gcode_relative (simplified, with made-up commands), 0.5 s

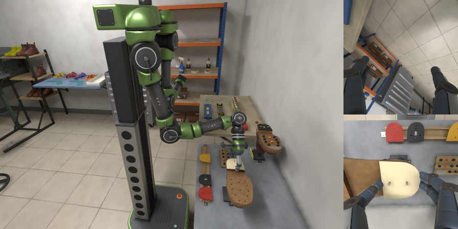R 497 -188 1002, 0 1 -100, -9 100 1, 73, tips 0 -45 145, 12 45 146, -12 45 146. L 83 564 1004, -2 48 -88, -70 -63 -33, 126, tips 0 75 145, 12 -74 147, -12 -74 147. Base. Camera 306 -954 1703, -16 86 -48, 99 16 -3

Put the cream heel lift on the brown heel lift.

T1 G91 G1 X0.8 Y-0.1 Z10.8 A0.0 B0.0 C0.0 S85.1
T1 M100 (thumb) 0.0 -26.4 2.0
T1 M100 (index) 0.0 23.5 1.1
T1 M100 (middle) 0.0 23.0 1.1
T2 G91 G1 X0.3 Y0.2 Z-0.1
